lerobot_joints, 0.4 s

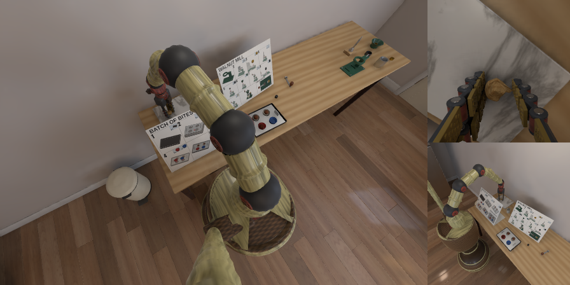R joints -13 43 24 71 0 41 147, 701 153 40, 0 0 -100, -72 70 0, 37. Torso joints 264. Base. Camera 34 167 931, 36 -18 -91, -44 -90 0
{"j1.pos": -12.8, "j2.pos": 43.3, "j3.pos": 24.3, "j4.pos": 70.7, "j5.pos": -0.2, "j6.pos": 41.2, "j7.pos": 147.2, "grip.pos": 28, "t1.pos": 263.6, "forward.pos": 0.0, "left.pos": 0.0, "turn_left.pos": 0.0}

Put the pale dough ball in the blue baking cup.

{"j1.pos": -12.8, "j2.pos": 43.2, "j3.pos": 24.4, "j4.pos": 70.9, "j5.pos": -0.3, "j6.pos": 40.8, "j7.pos": 147.2, "grip.pos": 22, "t1.pos": 263.6, "forward.pos": 0.0, "left.pos": -0.1, "turn_left.pos": 0.0}
